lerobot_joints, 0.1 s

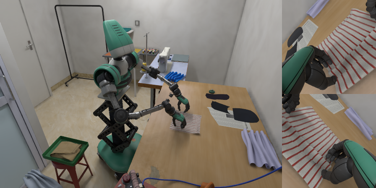R joints 43 33 -45 92 34 -64 24, 577 -129 839, 0 1 -100, 96 29 1, 31, tips 15 24 124, 21 70 125, 4 70 125, -12 70 121, -28 72 109. L joints 55 30 -62 89 32 -64 43, 579 78 838, 0 -1 -100, -98 19 0, 31, tips 15 -24 125, 21 -70 125, 4 -70 125, -13 -70 121, -27 -72 109. Torso joints 274. Base. Camera 658 -1200 1731, -29 81 -51, 94 33 -1
{"right_j1.pos": 42.8, "right_j2.pos": 32.6, "right_j3.pos": -44.9, "right_j4.pos": 92.0, "right_j5.pos": 33.8, "right_j6.pos": -64.0, "right_j7.pos": 23.8, "right_grip.pos": 33, "right_thumb_x.pos": 15.1, "right_thumb_y.pos": 23.7, "right_thumb_z.pos": 124.2, "right_index_x.pos": 21.3, "right_index_y.pos": 70.4, "right_index_z.pos": 124.8, "right_middle_x.pos": 4.1, "right_middle_y.pos": 70.0, "right_middle_z.pos": 125.1, "right_ring_x.pos": -12.2, "right_ring_y.pos": 70.3, "right_ring_z.pos": 121.3, "right_little_x.pos": -27.8, "right_little_y.pos": 72.4, "right_little_z.pos": 109.0, "left_j1.pos": 54.5, "left_j2.pos": 30.3, "left_j3.pos": -62.0, "left_j4.pos": 89.2, "left_j5.pos": 31.6, "left_j6.pos": -64.5, "left_j7.pos": 43.0, "left_grip.pos": 32, "left_thumb_x.pos": 14.9, "left_thumb_y.pos": -23.7, "left_thumb_z.pos": 124.5, "left_index_x.pos": 21.0, "left_index_y.pos": -70.0, "left_index_z.pos": 125.1, "left_middle_x.pos": 3.8, "left_middle_y.pos": -69.7, "left_middle_z.pos": 125.2, "left_ring_x.pos": -12.8, "left_ring_y.pos": -70.0, "left_ring_z.pos": 121.3, "left_little_x.pos": -27.4, "left_little_y.pos": -72.3, "left_little_z.pos": 109.0, "t1.pos": 274.5, "forward.pos": 0.0, "left.pos": 0.0, "turn_left.pos": 0.0}

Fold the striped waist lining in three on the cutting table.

{"right_j1.pos": 44.8, "right_j2.pos": 32.4, "right_j3.pos": -44.1, "right_j4.pos": 92.0, "right_j5.pos": 35.3, "right_j6.pos": -66.2, "right_j7.pos": 23.0, "right_grip.pos": 33, "right_thumb_x.pos": 14.9, "right_thumb_y.pos": 23.1, "right_thumb_z.pos": 124.2, "right_index_x.pos": 21.3, "right_index_y.pos": 70.4, "right_index_z.pos": 124.8, "right_middle_x.pos": 4.1, "right_middle_y.pos": 70.0, "right_middle_z.pos": 124.9, "right_ring_x.pos": -12.2, "right_ring_y.pos": 70.4, "right_ring_z.pos": 121.2, "right_little_x.pos": -27.7, "right_little_y.pos": 72.5, "right_little_z.pos": 108.9, "left_j1.pos": 56.3, "left_j2.pos": 30.2, "left_j3.pos": -60.9, "left_j4.pos": 89.1, "left_j5.pos": 33.4, "left_j6.pos": -66.3, "left_j7.pos": 41.6, "left_grip.pos": 32, "left_thumb_x.pos": 14.9, "left_thumb_y.pos": -23.8, "left_thumb_z.pos": 124.5, "left_index_x.pos": 21.1, "left_index_y.pos": -69.8, "left_index_z.pos": 125.1, "left_middle_x.pos": 3.9, "left_middle_y.pos": -69.8, "left_middle_z.pos": 124.8, "left_ring_x.pos": -12.8, "left_ring_y.pos": -69.4, "left_ring_z.pos": 122.0, "left_little_x.pos": -27.1, "left_little_y.pos": -72.4, "left_little_z.pos": 108.9, "t1.pos": 274.5, "forward.pos": 0.2, "left.pos": 0.0, "turn_left.pos": 0.0}
